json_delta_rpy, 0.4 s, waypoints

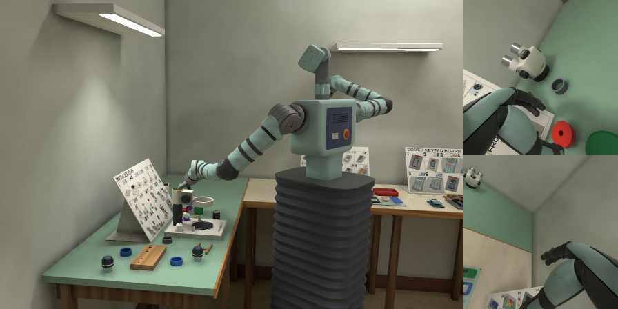R 303 -478 481, 1 0 -100, 100 7 0, 81, tips 13 -10 103, 18 89 104, 3 90 105. L 577 279 67, 0 0 -100, -99 -11 0, 56, tips 13 -5 104, 20 -73 105, 5 -74 105. Base. Camera -843 1513 631, 66 -73 -17, -74 -67 2

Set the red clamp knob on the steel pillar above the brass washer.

{"right": {"position": {"x": -0.1, "y": 0.1, "z": 0.0}, "rotation": {"roll": -0.1, "pitch": 0.0, "yaw": 0.0}, "thumb": {"thumb_x": -0.1, "thumb_y": 0.2, "thumb_z": 0.0}, "index": {"index_x": 0.1, "index_y": -0.2, "index_z": 0.1}, "middle": {"middle_x": 0.0, "middle_y": -0.1, "middle_z": 0.1}}, "left": {"position": {"x": -1.3, "y": 1.8, "z": -50.4}, "rotation": {"roll": 0.0, "pitch": 0.1, "yaw": -0.5}, "grip": 0.70, "thumb": {"thumb_x": 0.0, "thumb_y": 0.1, "thumb_z": 0.0}, "index": {"index_x": 0.0, "index_y": -0.1, "index_z": 0.0}, "middle": {"middle_x": 0.0, "middle_y": -0.1, "middle_z": 0.0}}, "base": {"forward": 0.0, "left": -0.2, "turn_left": 0.0}}
